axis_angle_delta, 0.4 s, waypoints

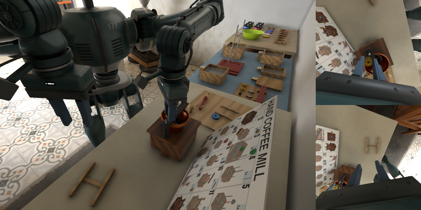R 496 -118 273, 0 -1 -100, -50 -86 1, 40. L 492 118 198, -1 0 -100, -98 18 1, 24. Base. Camera 804 -62 512, -72 32 -62, 42 91 -2

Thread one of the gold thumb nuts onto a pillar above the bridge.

right position: 0.0 0.0 0.0
left position: -0.2 -0.9 -0.3; gripper: 0.0
